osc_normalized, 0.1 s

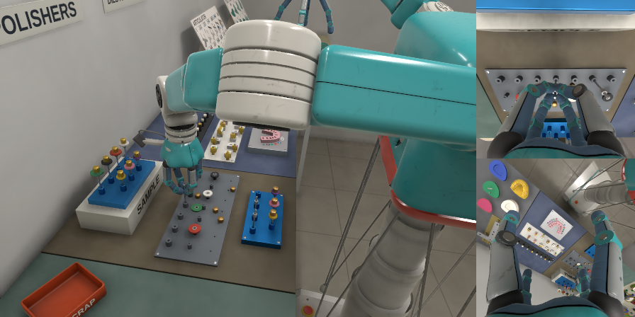R 355 -223 1182, 0 0 -100, 0 100 0, 126, tips 0 -73 123, 72 0 123, 0 72 123, -72 0 123. L 527 184 910, 1 0 -100, 78 -63 1, 3, tips 0 8 123, 9 0 123, 0 -9 123, -8 0 123. Camera 293 676 1341, 20 -81 -55, -96 -26 4

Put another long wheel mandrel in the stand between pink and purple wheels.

[0.000, 0.000, 0.000, 0.000, 0.000, 0.000, -1.00, 0.000, 0.000, 0.000, 0.000, 0.000, 0.000, 0.000, 0.000, 0.000, 0.000, 0.000, 0.000, -0.001, -0.002, 0.031, 0.000, 0.000, 0.000, 1.00, 0.000, 0.000, 0.000, 0.000, 0.000, 0.000, 0.000, 0.000, 0.000, 0.000, 0.000, 0.000]
